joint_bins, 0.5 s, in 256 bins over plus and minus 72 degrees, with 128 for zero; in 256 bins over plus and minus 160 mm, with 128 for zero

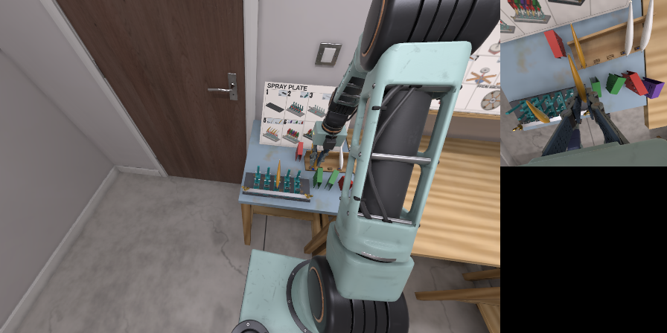R joints -8 34 -13 109 11 38 -17, 498 -24 136, 1 0 -100, 8 -100 1, 13. Torso joints 434. Base. Camera -8 149 741, 57 11 -81, 19 -98 0

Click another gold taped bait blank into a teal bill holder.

109 121 130 150 129 113 147 0 128 128 128 128
